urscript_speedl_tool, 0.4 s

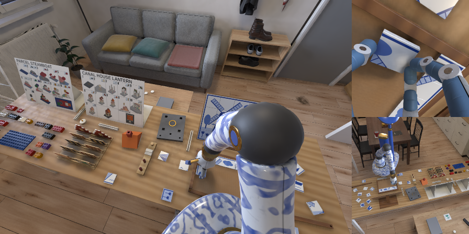R 141 746 234, 0 100 0, 27 0 96, 32, tips 0 -57 148, 6 4 145, -7 4 147. Base. Head 45 54. Camera 789, 0 81 59, 100 0 0

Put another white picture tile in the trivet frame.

speedl(in_tool([0.002, 0.008, -0.002, -0.20, -0.20, -0.01]), a=5)
rq_move(224)
set_thumb([0.000, 0.000, 0.000])
set_index([0.000, 0.000, 0.000])
set_middle([0.000, 0.000, 0.000])
set_base([0.000, 0.000, 0.000])
set_head([0.00, 0.00])
